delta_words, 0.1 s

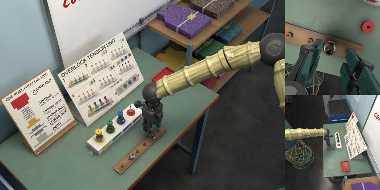R 31 1199 877, 0 100 0, 66 0 75, 42. Camera 1291, -1 75 67, 100 1 0

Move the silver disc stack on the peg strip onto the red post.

R left 2 down 6 near 6 tipaway 0
